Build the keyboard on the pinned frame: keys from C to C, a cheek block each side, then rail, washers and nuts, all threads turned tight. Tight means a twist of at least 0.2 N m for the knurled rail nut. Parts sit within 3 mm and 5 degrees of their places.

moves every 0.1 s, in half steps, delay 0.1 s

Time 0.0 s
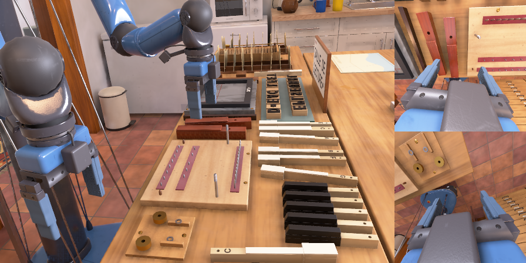C525 R447577352500600500462500408094e397542410 L499577449500600500462500408094e445538505

hold
L498500505
L495500515
L489502534
L481504554
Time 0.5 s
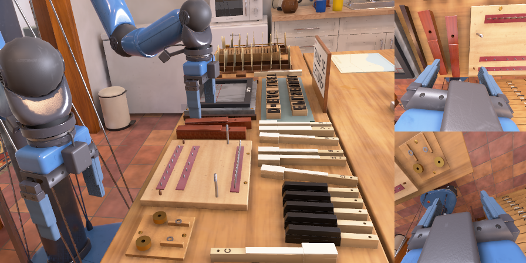C525 R447578352500600500462500408094e397542410 L498577452500600500462500408094e444538506

L475506573499500498500
L472508589497500497500
L469508598497500497500
L468508601499500496500
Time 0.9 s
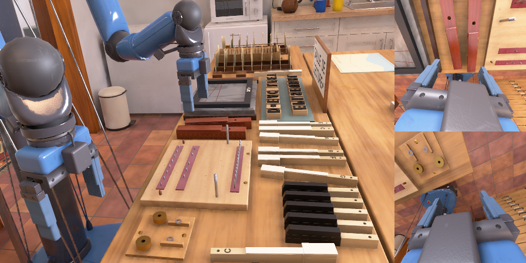C525 R447578352500600500462500408094e397542410 L493579469502600498462499408094e436544517

L466508601499500496500
L466510601
L468510601502500499500
L468508601
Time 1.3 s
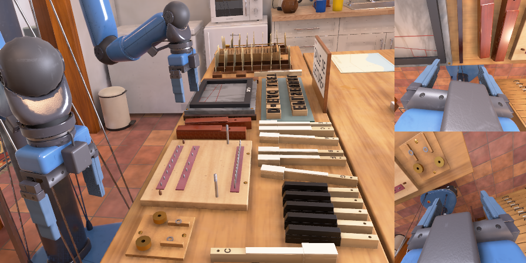C525 R447578352500600500462500408094e397542410 L486581491504600497461498408094e422549532

L466506601503500501500
L467506603505500502500
L467506603
L466504601
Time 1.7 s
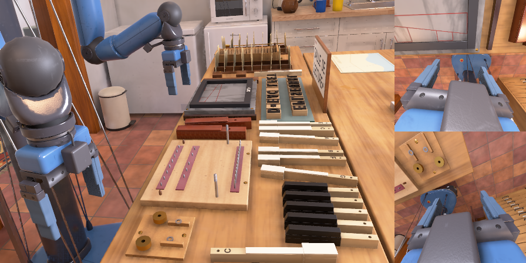C525 R447577352500600500462500408094e397542410 L479582514503600498461500408094e408550540

L471502591503500503500
L477502576502500506500
L482502557
L489502536
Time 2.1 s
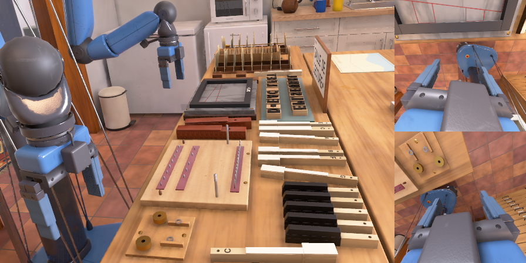C525 R447577352500600500462500408094e397542410 L473583532501600499461499408094e398548539

L496502518503500501500
L498500507
hold
hold
hold
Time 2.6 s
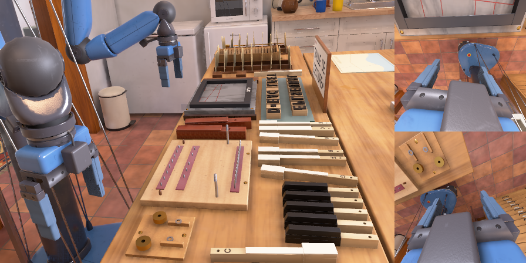C525 R447578352500600500462500408094e397542410 L472583536500600500461500408094e396548538

B502499505
B506496517
B513491534
L504500499 B519488549
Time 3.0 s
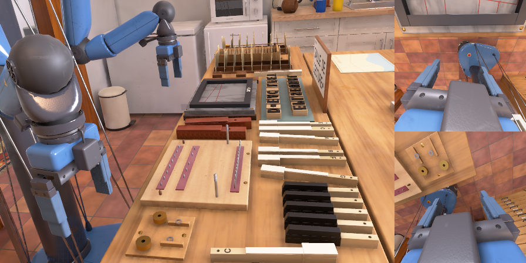C525 R453577354500600500465500406094e399542409 L471583538500600500465500406094e396548537

B523486559
B525484565
B526484567
B525485565
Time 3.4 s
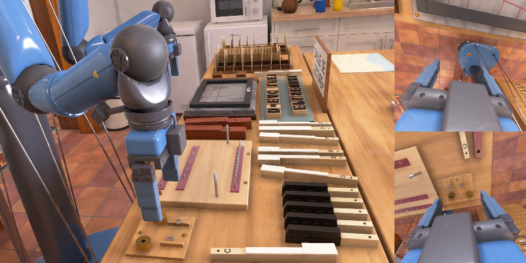C525 R485578360500600500483500402094e420542406 L470583545500600500482500402094e395548532

B521487557
R497496503 B516489545
B511493531
B505497515
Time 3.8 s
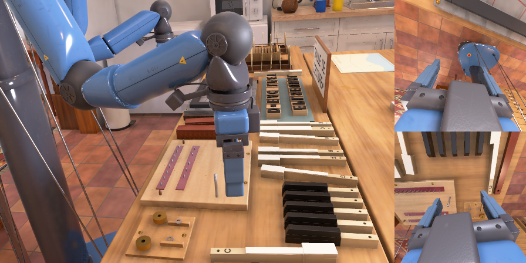C525 R512578372500600500499500400094e442542406 L468583551500600500498500400094e395548526

hold
hold
hold
hold
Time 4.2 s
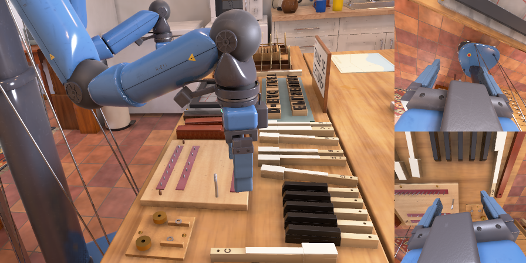C525 R513577373500600500500500400094e445542407 L466583552500600500500500400094e395548525

hold
R505502496500508500500
R505500492500520500460
R505498483500538500460
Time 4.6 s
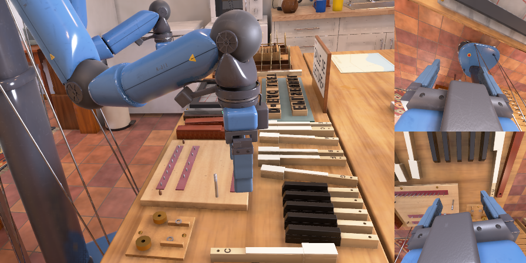C525 R514578372500600500495500400094e445542407 L467583552500600500500500400094e395548525

R508496476500556500460
R514498469500574500460
R519500463500588500460
R519498459500594500463
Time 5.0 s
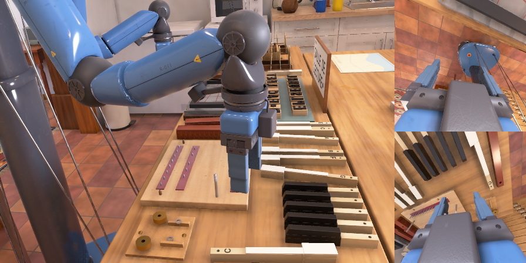C525 R516577367500600500450500413056e448540404 L466583552500600500500500400094e395548525

R519498459500596500500
R518498462500596500500
R518498462499594498500
R519498459499594498500
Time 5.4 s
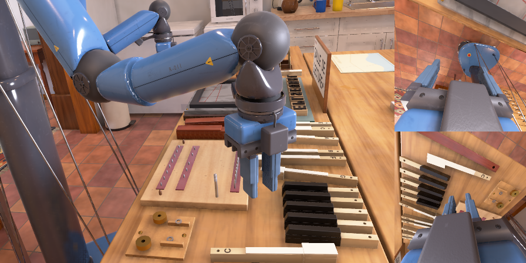C525 R521577358500600500405500468026e453536399 L467583552500600500500500400094e395548525

R519500457500596500500
R517504460500596500500
R518510466498596501500
R515512471498596501500
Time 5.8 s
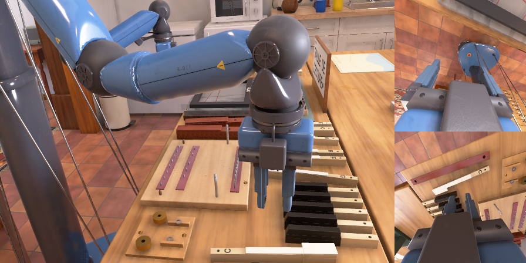C525 R524578349500600500408500539026e458531393 L467583552500600500500500400094e395548525

R510514475499596498500
R508518480499596498500
R507522485500596500500
R505522490500588500500
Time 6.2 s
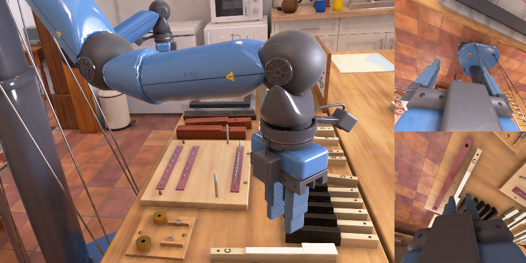C525 R527582344500600500457500590026e461527389 L467583552500600500500500400094e395548525

R502522495499576498500
R501518497499554498500
R499510498500534500500
R500504500500516500500
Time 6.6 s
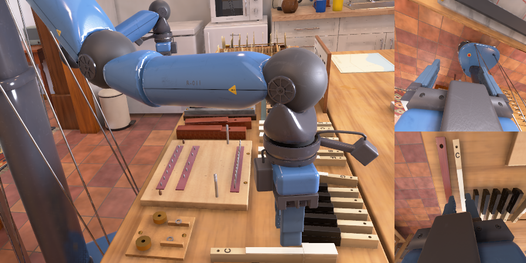C525 R527586342500600500506500600026e462526388 L467583552500600500500500400094e395548525

R500500500
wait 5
R498498501
hold
hold
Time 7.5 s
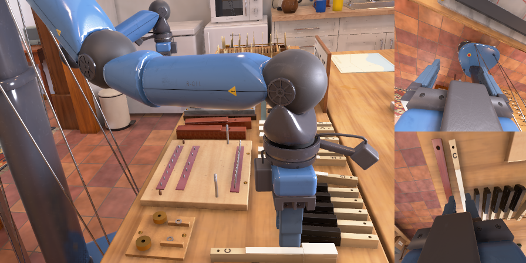C525 R527586342500600500510500600026e462526388 L467583552500600500500500400094e395548525

hold
R499508503
R497518503
R496530506
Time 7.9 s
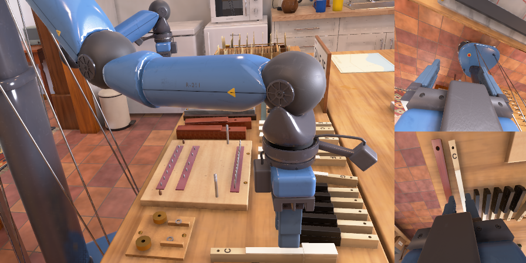C525 R527588343500600500510500600026e461527388 L467583552500600500500500400094e395548525

R494536506
R496532506
R499524503
R500518500
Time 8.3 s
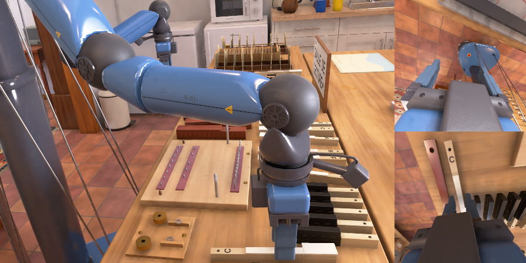C525 R526595344500600500510500600026e461527389 L467583552500600500500500400094e395548525

R500514500498500501482
hold
hold
hold
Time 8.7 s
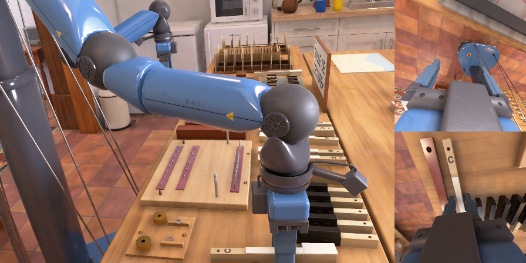C525 R526597344500600499510501600026e461527389 L467583552500600500500500400094e395548525

R500500500
hold
R500498500
R500490500
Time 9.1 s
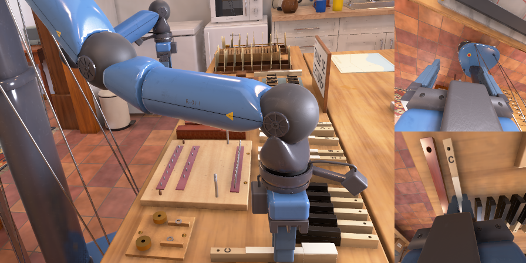C525 R526597344500600499510501600012e461527389 L467583552500600500500500400094e395548525

R500476500
R500454500
R499434503500498500500
R495426515502492499500
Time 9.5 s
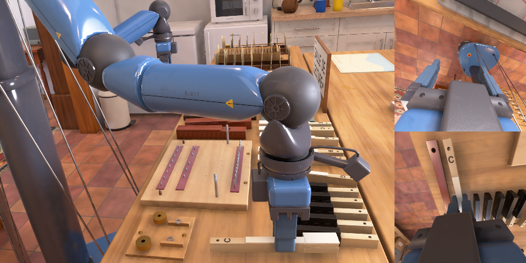C525 R526590344500600499510501600012e460528390 L467583552500600500500500400094e395548525

R489430527503484501500
R484452544501464502500
R480474556501444502500
R475492566501434502500
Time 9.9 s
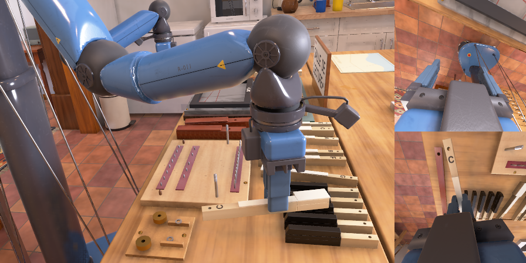C525 R524577351500600500489500599012e458531393 L467583552500600500500500400094e395548525

R473498573500432500500
R472502576500432500500
R471502574500432500500
R473500572500434500500
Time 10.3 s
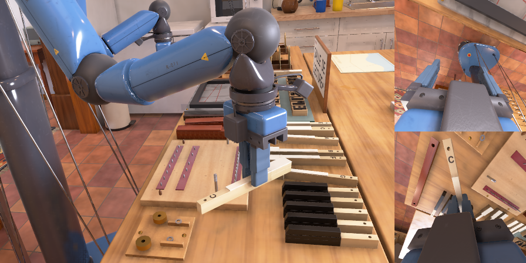C525 R518577367500600499441501581012e451538402 L467583552500600500500500400094e395548525

R474500571499434498500
R474500571499436496500
R474500571498436494500
R476500570496436495500
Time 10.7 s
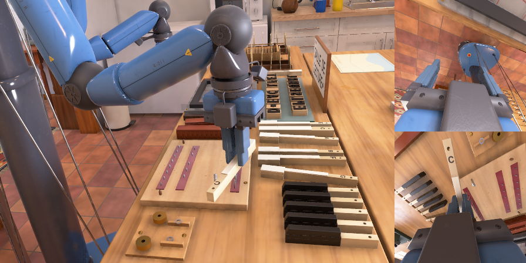C525 R513577383503600498410504543012e442544411 L467583552500600500500500400094e395548525

R476500570496436495500
R476500570497436497500
R474500571497436497500
R474500571496436495500
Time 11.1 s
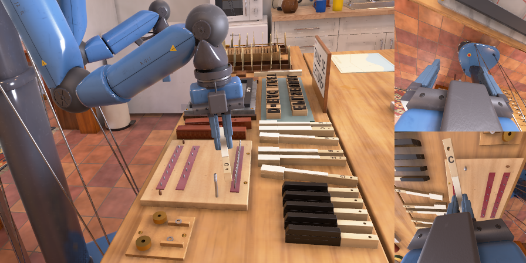C525 R508577399508600498400508495012e432547418 L467583552500600500500500400094e395548525

R475500573496436495500
R475500573496434499500
R473500573496434501500
R473500573496434501500
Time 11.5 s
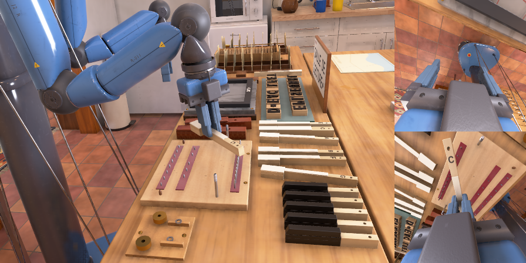C525 R502577415511599499415508447012e423549422 L467583552500600500500500400094e395548525

R474502571496436499500
R477510561497436503500
R480518550496438508500
R484528533498446511500
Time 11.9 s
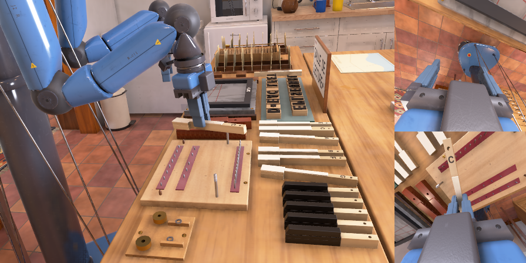C525 R497578429509600500451505413012e418550424 L467583552500600500500500400094e395548525

R490534519497454514500
R495530508498466511500
R496520501500480506500
R500510500501490502500
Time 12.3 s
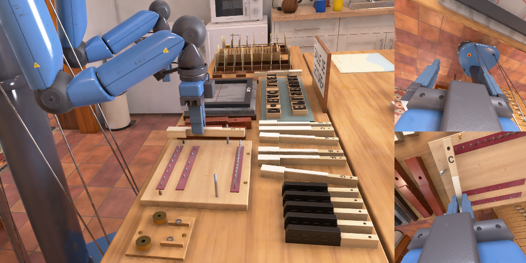C525 R495585433500600500479500402012e419549424 L467583552500600500500500400094e395548525

hold
hold
hold
R500504500
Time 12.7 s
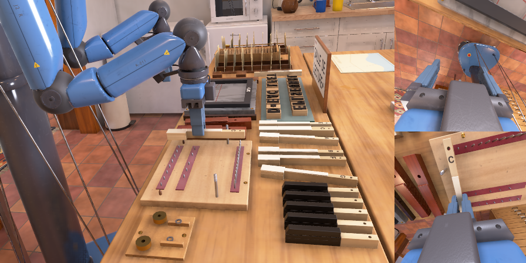C525 R495586433500600500482500402012e419549424 L467583552500600500500500400094e395548525

R500508500
R499510498
R499512498
R500516500
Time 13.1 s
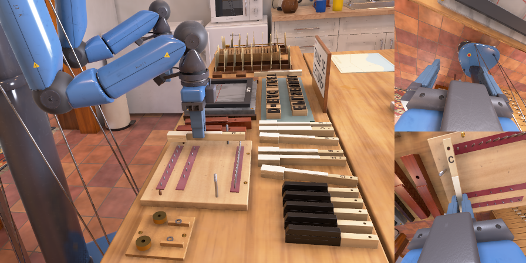C525 R495587433500600500482500402012e419549424 L467583552500600500500500400094e395548525

R500520500
R498520501
R500516500
R500508500
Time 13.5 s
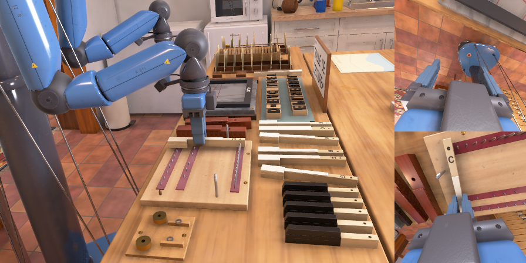C525 R495592433500600500482500402012e418550424 L467583552500600500500500400094e395548525

R500502500
hold
hold
R500500500498500501510
R500500500498500501505
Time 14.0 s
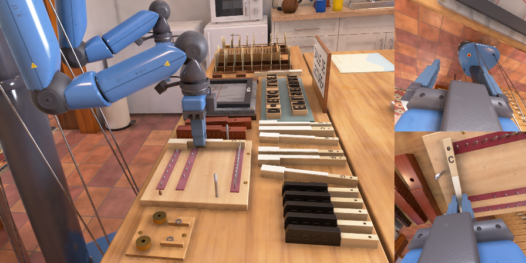C525 R495593433500600500482500402012e417550424 L467583552500600500500500400094e395548525

R500498500500500500500
hold
R500494500
R500484500
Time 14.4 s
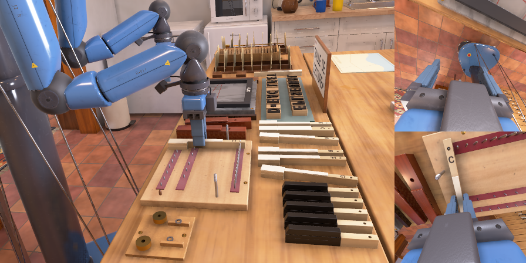C525 R495592433500600500482500402017e418550424 L467583552500600500500500400094e395548525

R500466500501500497510
R500450500502500493500
R502448499501500491500
R502460499499500492500
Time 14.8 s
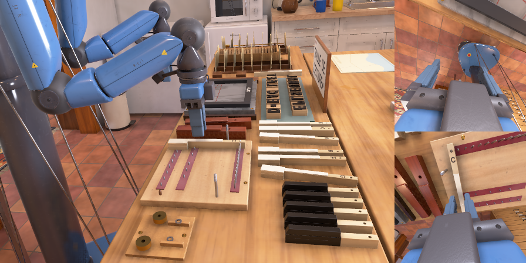C525 R495584433504600500482501402027e418550424 L467583552500600500500500400094e395548525

R500476500501500496500
hold
hold
hold
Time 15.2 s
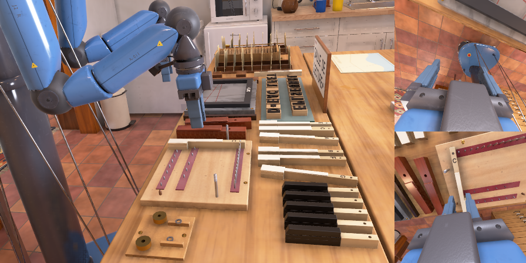C525 R496580433506600501482502402027e418550424 L467583552500600500500500400094e395548525

hold
B500501500
B501505501
B503512503
B506521505
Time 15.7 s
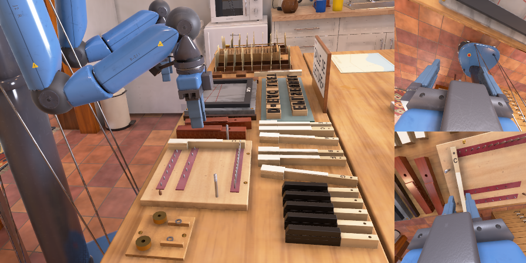C525 R496580434506600501482502402027e418550425 L467582553500600500500500400094e395548526

B509530507
B512538508
B513545510
B515551512
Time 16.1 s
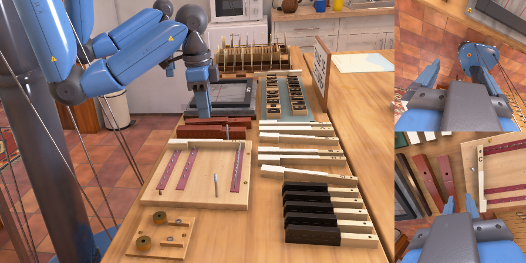C525 R501580450506600501484502401027e422550437 L469583569500600500502500400094e398548538

B516556513
B518560514
B518563515
B519565515
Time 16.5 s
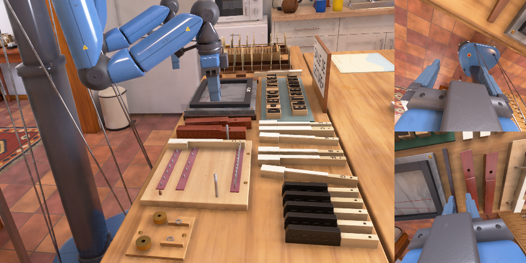C525 R509580481506600501489502401027e431550463 L472583598500600500506500400094e403548562

B519566515
B519565515
B518563515
B517560514
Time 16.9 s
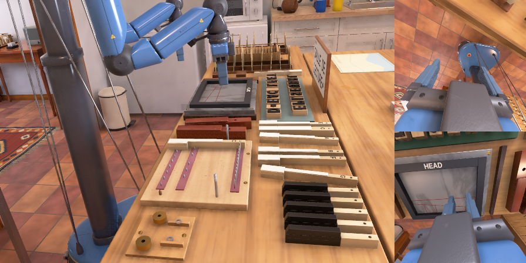C525 R517580516506600501493502400027e440550494 L475583631500600500511500401094e407548592

B516556513
B515551511
B514545510
B511538509
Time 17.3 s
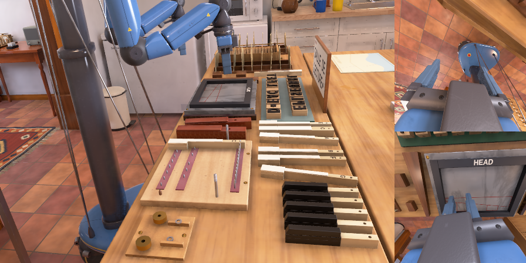C525 R522580545506600501497502400027e446550521 L476583658500600500515500401094e409548618

B509531508
B507523505
B504514503
hold
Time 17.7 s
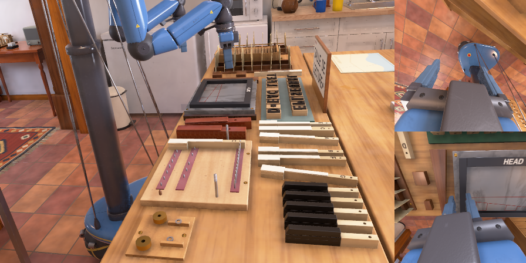C525 R525580560506600501499501400027e449550537 L476583673500600499517499401094e410548632

hold
hold
hold
hold
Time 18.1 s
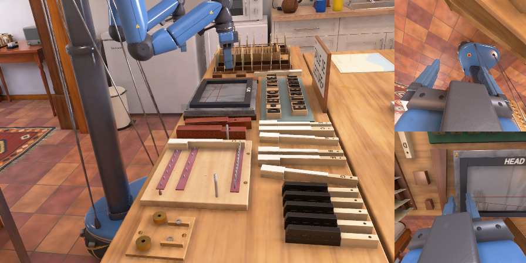C525 R524580559506600502499502400027e449550538 L475583672500600500517500401094e410548633

hold
hold
hold
hold
